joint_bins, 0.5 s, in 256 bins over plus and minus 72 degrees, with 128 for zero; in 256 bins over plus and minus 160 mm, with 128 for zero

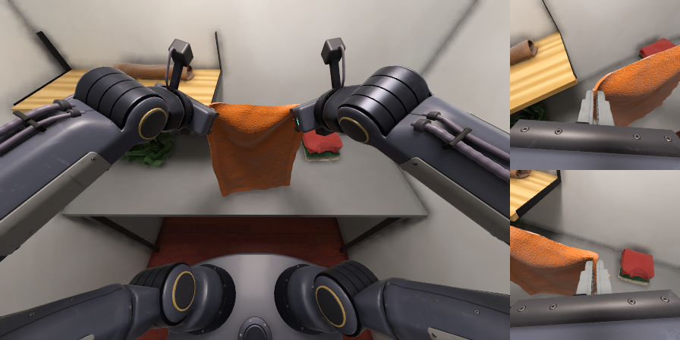R joints -20 -13 19 108 -43 49 24, 415 -118 1228, 82 14 -55, 30 -93 21, 4. L joints 6 -17 36 108 -27 42 3, 415 115 1229, 82 -18 -55, -39 -87 -30, 4. Torso joints 461. Base. Head 0 52. Camera 46 -1 1468, 61 0 -79, 0 -100 0

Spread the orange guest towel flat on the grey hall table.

128 128 128 128 128 128 128 0 128 128 127 128 128 128 127 0 128 128 88 128 128 128
